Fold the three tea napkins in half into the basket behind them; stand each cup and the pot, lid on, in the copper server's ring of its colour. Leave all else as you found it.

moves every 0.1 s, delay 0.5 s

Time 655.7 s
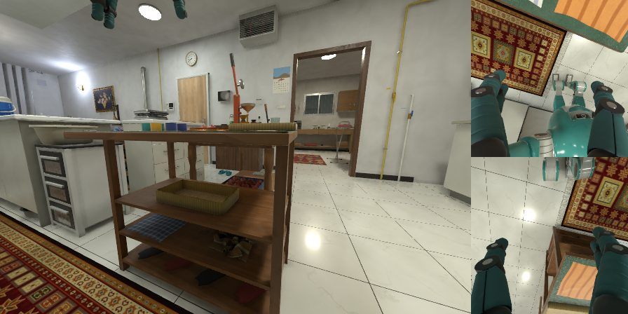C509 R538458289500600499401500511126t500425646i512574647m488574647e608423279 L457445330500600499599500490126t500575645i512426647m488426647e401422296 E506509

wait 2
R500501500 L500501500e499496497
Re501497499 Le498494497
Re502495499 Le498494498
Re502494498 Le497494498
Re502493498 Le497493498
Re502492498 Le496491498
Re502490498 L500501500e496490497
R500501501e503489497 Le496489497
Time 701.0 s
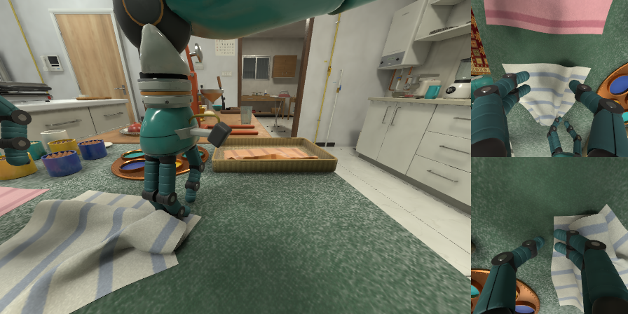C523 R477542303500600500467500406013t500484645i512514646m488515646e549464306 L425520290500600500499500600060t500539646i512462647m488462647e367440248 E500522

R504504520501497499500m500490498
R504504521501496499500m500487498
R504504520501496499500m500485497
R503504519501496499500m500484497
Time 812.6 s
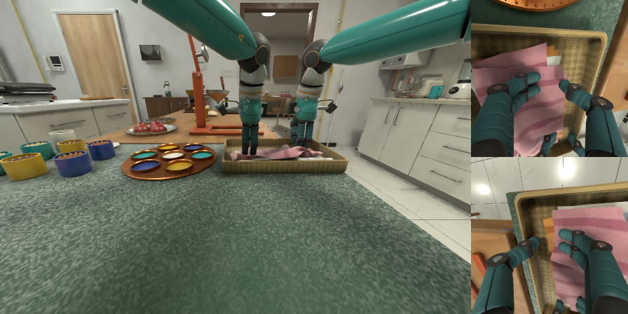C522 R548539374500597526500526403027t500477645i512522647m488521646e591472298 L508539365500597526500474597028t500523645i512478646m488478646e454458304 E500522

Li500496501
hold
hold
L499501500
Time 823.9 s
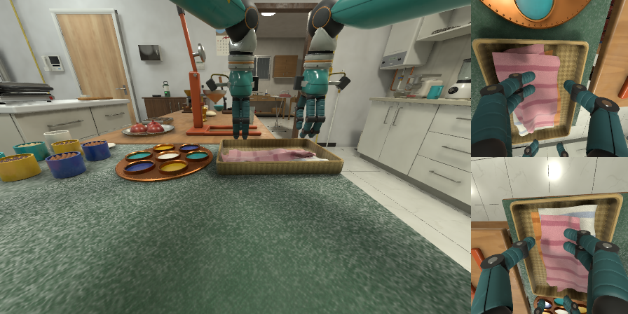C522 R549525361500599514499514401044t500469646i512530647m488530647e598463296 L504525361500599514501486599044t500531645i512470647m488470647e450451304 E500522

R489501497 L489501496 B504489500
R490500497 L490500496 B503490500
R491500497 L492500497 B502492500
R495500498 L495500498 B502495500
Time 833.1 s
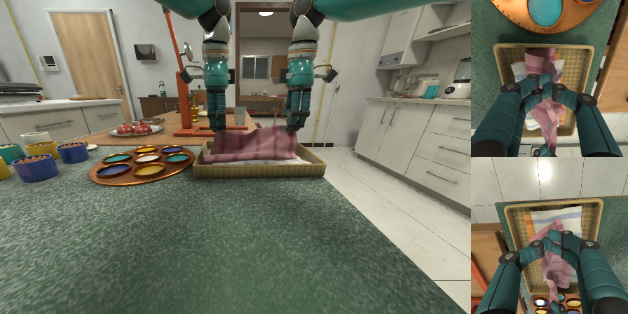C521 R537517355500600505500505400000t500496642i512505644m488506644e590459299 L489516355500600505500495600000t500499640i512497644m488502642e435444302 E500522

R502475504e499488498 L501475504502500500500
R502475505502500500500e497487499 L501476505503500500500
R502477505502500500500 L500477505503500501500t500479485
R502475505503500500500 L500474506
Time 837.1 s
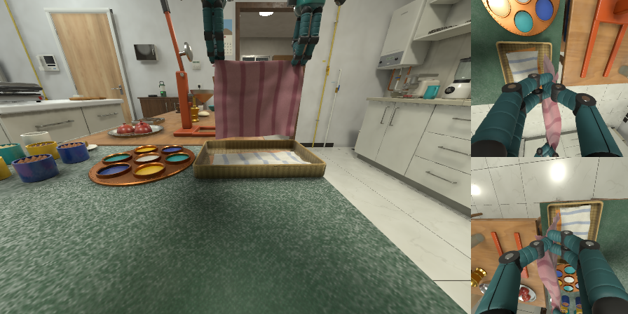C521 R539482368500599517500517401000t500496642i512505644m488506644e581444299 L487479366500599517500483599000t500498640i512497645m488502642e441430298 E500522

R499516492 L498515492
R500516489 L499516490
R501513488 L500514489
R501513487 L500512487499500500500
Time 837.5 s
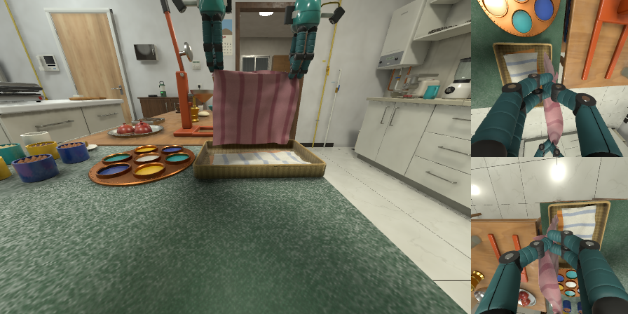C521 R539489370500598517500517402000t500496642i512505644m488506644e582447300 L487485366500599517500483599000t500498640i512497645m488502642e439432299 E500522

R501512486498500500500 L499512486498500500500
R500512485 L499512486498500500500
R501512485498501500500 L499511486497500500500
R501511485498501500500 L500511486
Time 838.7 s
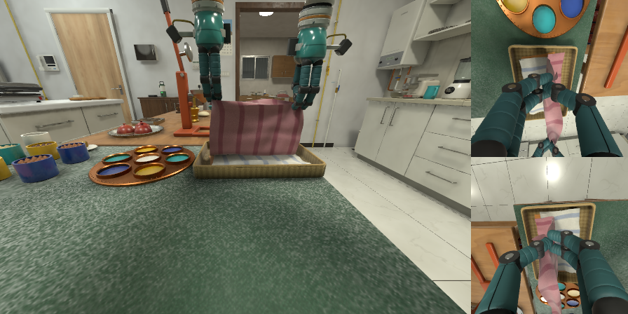C521 R539507353500599513500513401000t500497642i512505644m488506644e595455296 L486502351500599512500488599000t500498640i512497645m488502642e427434298 E500522

R500511488498500500500 L499511488
R501510489 L500509490499500500500
R501509490 L500508491
R501507493 L500507492499500500500
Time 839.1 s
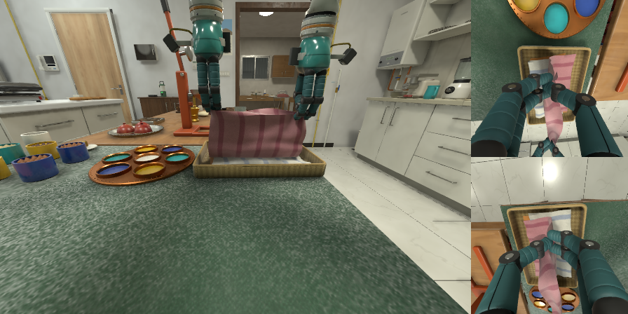C521 R539513347500599510500510401000t500497642i512505644m488506644e598456295 L486507345500600510500490600000t500498640i512497645m488502642e426434298 E500522

R500505495499500500500 L499505494
R500503496 L499503496
R500502498 L500502498499500500500
R501501499 L500501499
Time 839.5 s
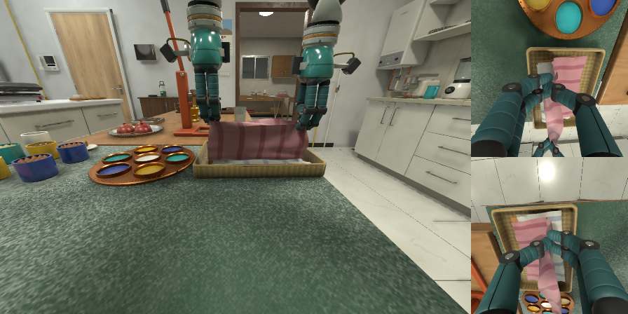C521 R539517342500600508500508400000t500497642i512505644m488506644e600458293 L486512340500600508500492600000t500498640i512497645m488502642e424435298 E500522

hold
hold
hold
hold
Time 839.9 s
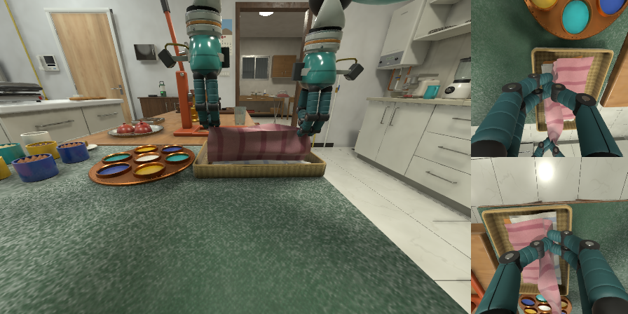C521 R539519339500600508500508400000t500497642i512505644m488506644e601459293 L486514337500600508500492600000t500498640i512497645m488502642e424435298 E500522

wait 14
R500500502 L500500502
R500500503 L499500504
R500500506 L499501506
R499501508 L499501509
R499501511 L499502513
R499502513 L499503516
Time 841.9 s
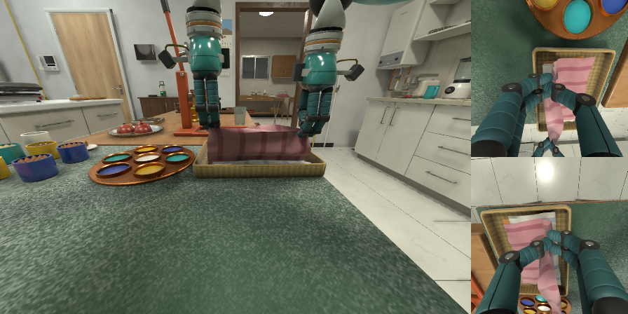C521 R539520339500600507500507400000t500497642i512505644m488506644e601459293 L486514338500600507500493600000t500498640i512497645m488502642e424435298 E500522

R498502514 L499504517
R498502514 L499505517
R498503514 L499506517
R499504513 L499507517
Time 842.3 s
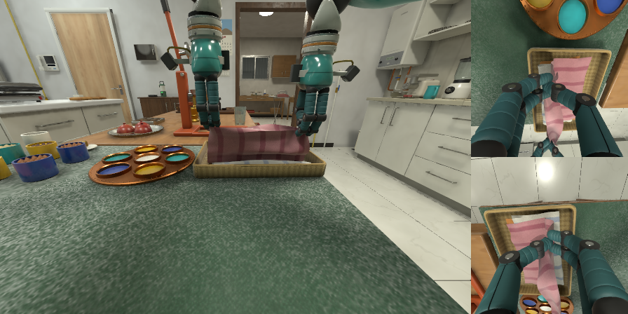C521 R539520343500600507500507400000t500497642i512505644m488506644e599460294 L486514342500600507500493600000t500498640i512497645m488502642e425437299 E500522

R499505512500500500500 L499508517
R498506512 L498510516
R498507511499500500500 L499511516500500501500
R498508510 L499512515499500501500
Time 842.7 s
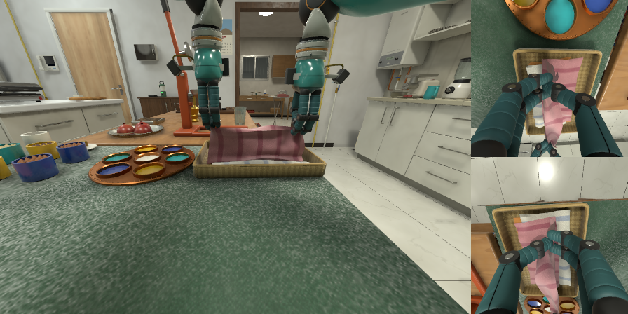C521 R538521349500600507500507400000t500497642i512505644m488506644e595461297 L485517349500600506500494600000t500498640i512497645m488502642e428441301 E500522

R499508509 L499513513
R499509509 L499513512
R499510508 L499513511
R499510507 L500514509
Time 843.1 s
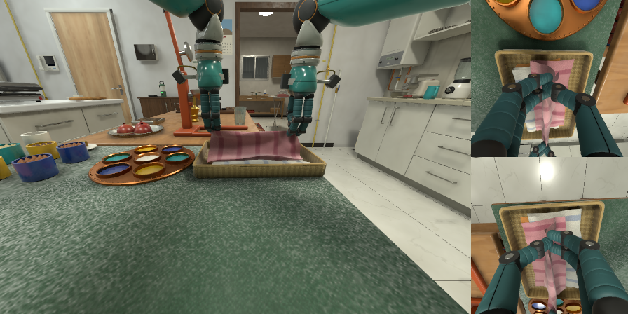C521 R537523354500600506500506400000t500497642i512505644m488506644e591463299 L485521356500600506500494600000t500498640i512497645m488502642e432446302 E500522

R500509505 L500513507
R499508504500500500500 L500510505
R499505502 L499507503
R500503501e498498501 L499504502
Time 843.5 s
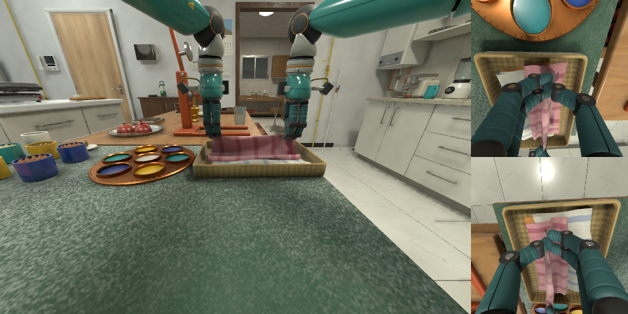C521 R536527358500600506500506400000t500497642i512505644m488506644e587465300 L484526361500600505500495600000t500498640i512497645m488502642e436451304 E500522

hold
hold
hold
hold
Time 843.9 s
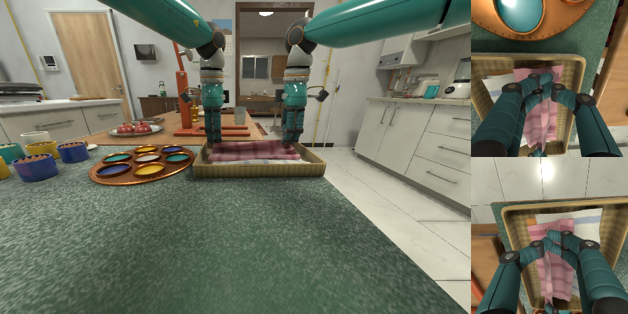C521 R536531360500600506500506400000t500497642i512505644m488506644e585467301 L484531364500600505500495600000t500498640i512497645m488502642e438455304 E500522

hold
hold
hold
hold
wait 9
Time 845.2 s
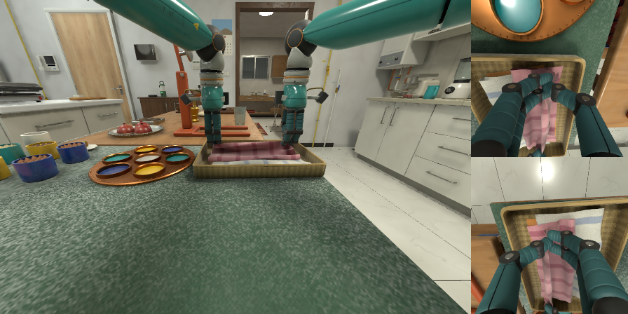C521 R536531360500600506500506400000t500497642i512505644m488506644e585467301 L484532364500600505500495600000t500498640i512497645m488502642e439456304 E500522

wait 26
R500499502 L500499501
R500497503 L500498502
R499495506 L500497503501500500500
R499494509 L500496504
R499496510501500500500 L500497505501500500500
R500498510 L501499504
R500501510502500500500 L500500503
R499503510 L500501502
R500503508501500499500 L500502501
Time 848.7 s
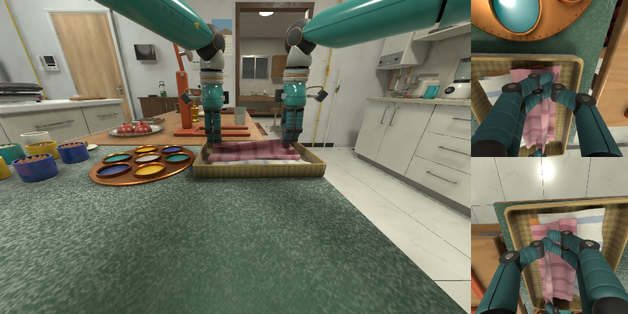C521 R536530362500600506500506400000t500497642i512505644m488506644e583466301 L484531365500600506500494600000t500498640i512497645m488502642e439455304 E500522

R500502505 L500502501
R500501502501500500500
hold
hold
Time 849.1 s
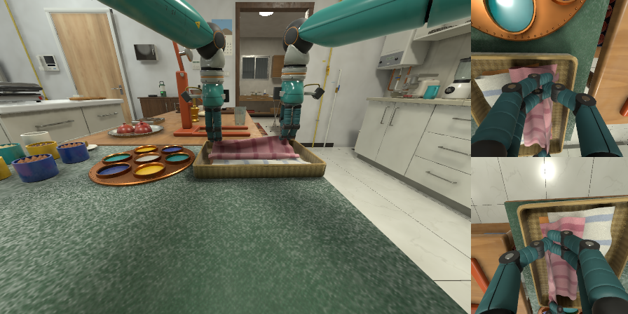C521 R536529367500600508500508400000t500497642i512505644m488506644e580467302 L484530367500600507500493600000t500498640i512497645m488502642e440456305 E500522

hold
hold
hold
hold
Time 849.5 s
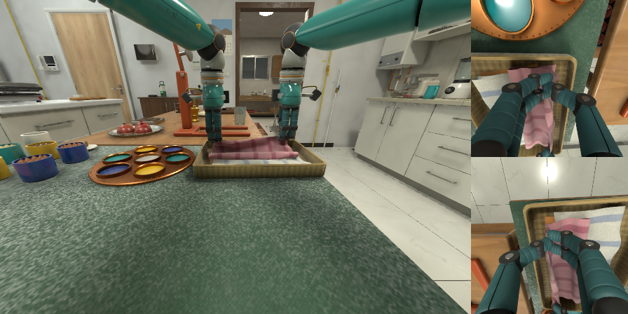C521 R536530369500600509500509400000t500497642i512505644m488506644e579467303 L484531367500600507500493600000t500498640i512497645m488502642e441456305 E500522

R500501500 L500501500
L499503499
R500503499 L500505499
R500504498 L500507499
R501505497 L500508498
R501505495499500500500 L500507497
R501505493498500500500 L500505497499500500500
R501505492497500500500 L500504496
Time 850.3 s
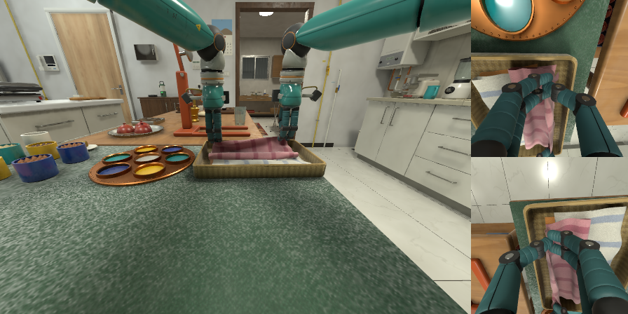C521 R536530369500600509500509400000t500497642i512505644m488506644e579467303 L484532367500600507500493600000t500498640i512497645m488502642e440457305 E500522

R501505491 L500504495499500500500
R500504491498500500500 L499503495499500500500
R500504491 L500502496499500500500
R500505491499500500500 L500502496499500500500
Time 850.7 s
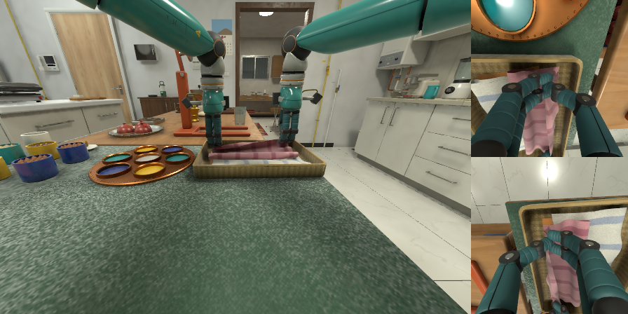C521 R536533367500600508500508400000t500497642i512505644m488506644e580468302 L484535366500600507500493600000t500498640i512497645m488502642e440458305 E500522

R500504492499500500500 L500502496499500500500
R500503494 L500501497499500500500
R500502496 L500500497
R500502497
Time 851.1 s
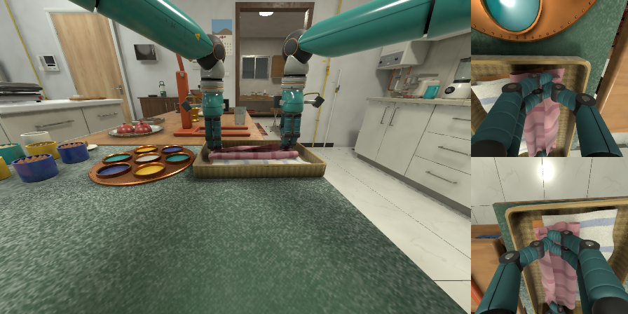C521 R536534363500600505500505400000t500497642i512505644m488506644e583469301 L484536364500600505500495600000t500498640i512497645m488502642e439458305 E500522

hold
hold
hold
R500499500 L500499500
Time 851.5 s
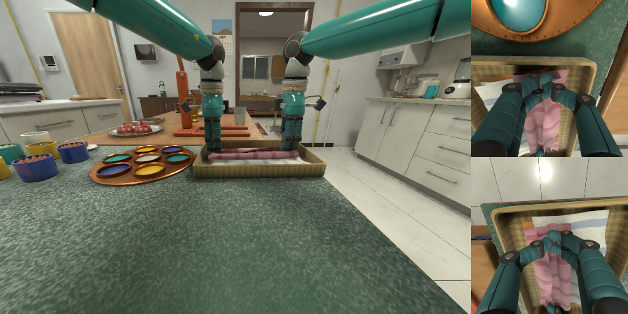C521 R536536360500600504500504400000t500497642i512505644m488506644e585470301 L484537362500600504500496600000t500498640i512497645m488502642e438458305 E500522

R500497500501500500500 L500497499
R500494499502500500500 L500493498502500500500
R500492498502500500500 L500490497503500500500
R500489497503500500500e508490497 L500487496503500500500
R500487496504500500500 L501484495504500500500
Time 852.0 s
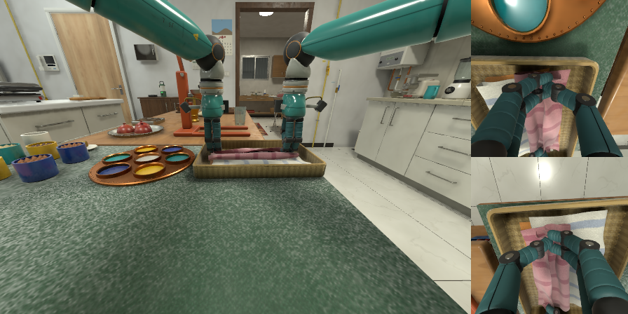C521 R536536359500600504500504400000t500497642i512505644m488506644e585470301 L484536362500600504500496600000t500498640i512497645m488502642e438458305 E500522

R501486494505500500500 L500482493505500500500e490479496
R501486493505500500500 L500483491505500500500
R500485492505500500500 L501482490505500500500
R500485491505500500500 L500482488504500500500
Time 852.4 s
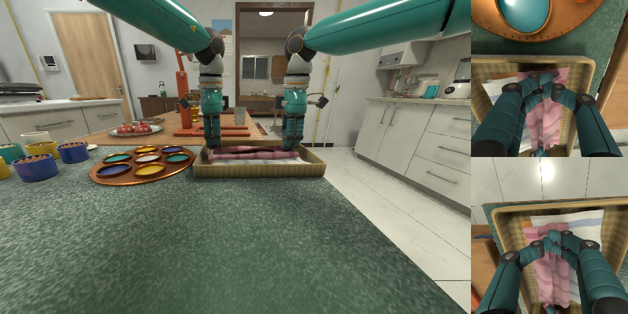C521 R536533358500600508500508400000t500497642i512505644m488506644e587467300 L484532361500600507500493600000t500498640i512497645m488502642e435454304 E500522

R501486490505500500500 L500481486504500500500
R501487488505500500500 L500482485504500500500
R501488487505500500500 L501484484505500500500
R501490486505500500500 L501487482505500500500
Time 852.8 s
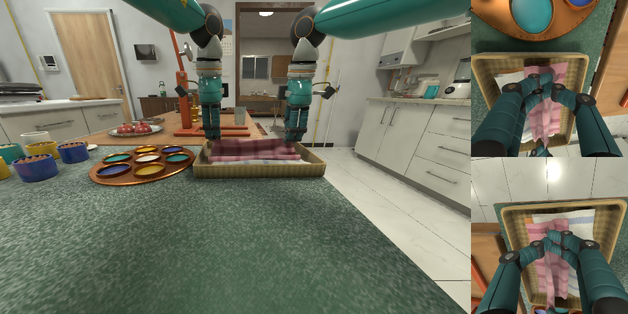C521 R536527355500599515500515401000t500497642i512505644m488506644e593463298 L484524358500599516500484599000t500498640i512497645m488502642e430445302 E500522

R501493485504500500500 L501491482504500500500
R501497485504500500500 L500496482504500500500
R501500484504500500500 L500499481504500500500
R501502484505500500500 L500501480504500500500e495489494
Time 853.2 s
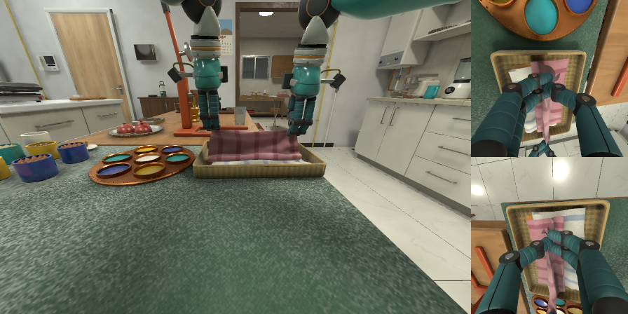C521 R537521350500597523500523403000t500497642i512505644m488506644e598460295 L485517351500597523500477597000t500498640i512497645m488502642e425437299 E500522

R501504484505500500500 L500503480504500500500
R501506484504500500500 L500504481504500500500
R501506487503500500500 L500505485503500500500
R500505490502500500500 L500504488502500500500
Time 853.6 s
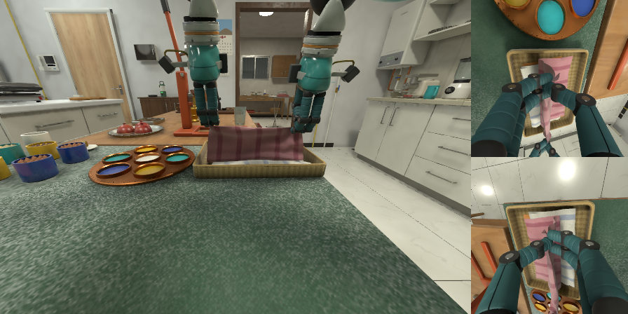C521 R537519344500595530500530405000t500497642i512505644m488506644e603459292 L485514343500595530500470595000t500498640i512497645m488502642e422432296 E500522

R500504493 L500504492
R501503495501500500500 L500503495501500500500
R501502498
hold
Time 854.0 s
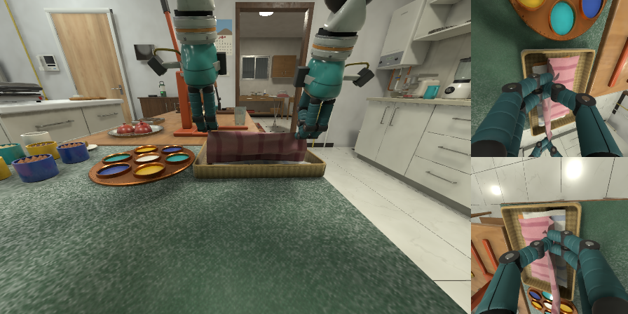C521 R538521337500593536500536407000t500497642i512505644m488506644e607460289 L485516336500593536500464593000t500498640i512497645m488502642e421429295 E500522

hold
hold
hold
hold
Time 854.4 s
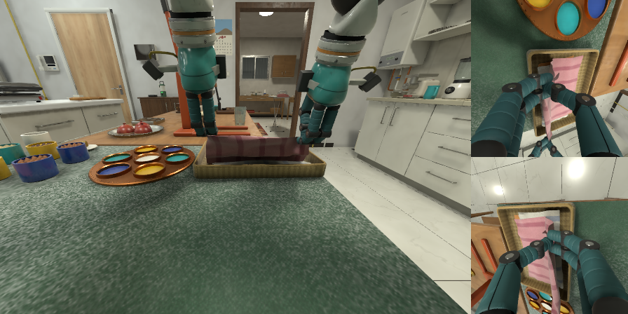C521 R538522335500593538500538407000t500497642i512505644m488506644e608460288 L485517333500593538500462593000t500498640i512497645m488502642e421429294 E500522

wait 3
R500501500 L500501499
R500503499501500500500 L500503499501500500500
R500507498502500500500e500500500 L499506498502500500500
R500509498503500500500 L500509497503500500500
R500510499504500500500 L500511498504500500500e504501502
R500512499504500500500 L499512499504500500500
R499511501504500500500 L500511502504501500500
R499509505504500500500i500481489 L500510505503501500500
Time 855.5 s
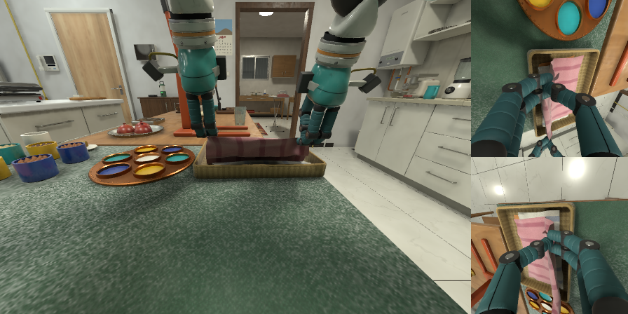C521 R538523335500592539500539408000t500497642i512505644m488506644e608460288 L485518333500592538500462592000t500498640i512497645m488502642e421430295 E500522

R500506509503500500500 L499508509503500500500
R501505512503500500500 L499508512503500500500
R500505512 L500508514502500500500
R500504511502500500500 L500508513502500500500m500517490
